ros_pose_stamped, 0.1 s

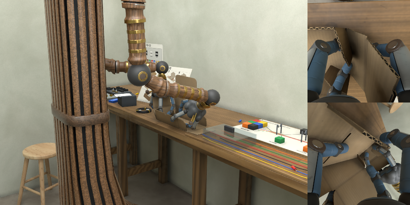R 478 -55 52, -2 82 -57, -1 57 82, 66, tips 0 -44 177, 74 0 179, 0 42 179, -95 13 178. L 477 165 32, 0 -1 -100, -73 69 -1, 51, tips 0 35 179, 40 -3 181, 0 -36 179, -35 0 178. Base. Camera -650 -1582 594, 51 83 -23, 85 -52 -1
right_pose: {position: {x: 0.4780, y: -0.0549, z: 0.0518}, orientation: {x: 0.009, y: -0.885, z: -0.466, w: 0.007}}
right_gripper: {position: 0.0664}
right_thumb: {thumb_x: 0.0000, thumb_y: -0.0442, thumb_z: 0.1772}
right_index: {index_x: 0.0741, index_y: -0.0003, index_z: 0.1791}
right_middle: {middle_x: -0.0003, middle_y: 0.0418, middle_z: 0.1790}
right_ring: {ring_x: -0.0946, ring_y: 0.0132, ring_z: 0.1775}
left_pose: {position: {x: 0.4770, y: 0.1648, z: 0.0325}, orientation: {x: 0.396, y: -0.918, z: 0.005, w: 0.002}}
left_gripper: {position: 0.0512}
left_thumb: {thumb_x: 0.0000, thumb_y: 0.0346, thumb_z: 0.1791}
left_index: {index_x: 0.0404, index_y: -0.0031, index_z: 0.1806}
left_middle: {middle_x: 0.0002, middle_y: -0.0362, middle_z: 0.1795}
left_ring: {ring_x: -0.0350, ring_y: 0.0001, ring_z: 0.1784}
base: {forward: 0.0000, left: 0.0000, turn_left: 0.000}

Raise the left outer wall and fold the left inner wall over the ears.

right_pose: {position: {x: 0.4795, y: -0.0578, z: 0.0500}, orientation: {x: 0.010, y: -0.886, z: -0.464, w: 0.005}}
right_gripper: {position: 0.0863}
right_thumb: {thumb_x: 0.0000, thumb_y: -0.0652, thumb_z: 0.1802}
right_index: {index_x: 0.0600, index_y: -0.0053, index_z: 0.1781}
right_middle: {middle_x: -0.0003, middle_y: 0.0419, middle_z: 0.1790}
right_ring: {ring_x: -0.0826, ring_y: 0.0182, ring_z: 0.1785}
left_pose: {position: {x: 0.4764, y: 0.1732, z: 0.0314}, orientation: {x: 0.393, y: -0.919, z: 0.001, w: 0.001}}
left_gripper: {position: 0.0500}
left_index: {index_x: 0.0264, index_y: 0.0069, index_z: 0.1756}
left_middle: {middle_x: -0.0002, middle_y: -0.0354, middle_z: 0.1794}
left_ring: {ring_x: -0.0351, ring_y: 0.0001, ring_z: 0.1783}
base: {forward: -0.0001, left: 0.0000, turn_left: 0.000}
